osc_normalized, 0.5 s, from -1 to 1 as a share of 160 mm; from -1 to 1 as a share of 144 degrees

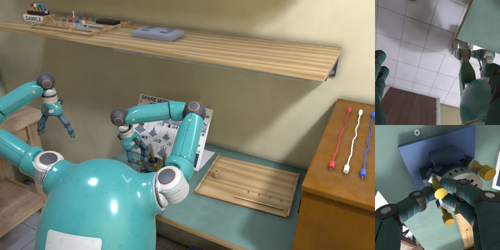R 356 -21 981, 16 -27 -95, 88 -40 26, 7, tips 0 -12 145, 12 12 146, -12 13 147. L 320 341 1094, 0 0 -100, 0 -100 0, 126, tips 0 75 145, 12 -74 147, -12 -74 147. Camera -834 -500 1815, 86 20 -46, 22 -98 0

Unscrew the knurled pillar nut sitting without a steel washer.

[0.003, -0.013, 0.003, -0.068, 0.115, 0.409, 1.00, 0.000, -0.013, 0.010, 0.000, 0.015, 0.007, 0.000, 0.007, -0.002, 0.000, 0.001, 0.000, 0.000, 0.000, 0.000, -1.00, 0.000, 0.000, 0.000, 0.000, 0.000, 0.000, 0.000, 0.000, 0.000]
